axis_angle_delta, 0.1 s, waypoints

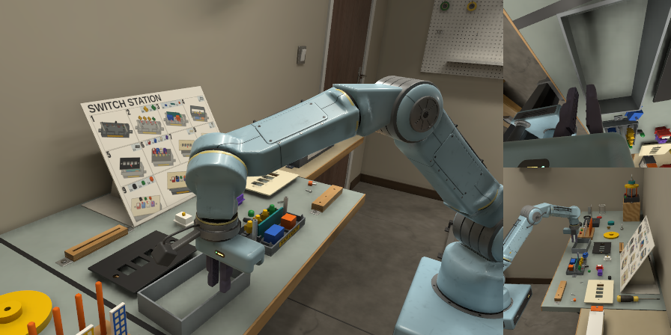R 430 498 57, 0 -1 -100, 100 -5 0, 13. Camera 125 903 437, 49 -80 -34, -84 -54 5

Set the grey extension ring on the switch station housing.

position: 0.1 0.2 -0.1; rotation: 0.54 -0.13 -0.83 0.4
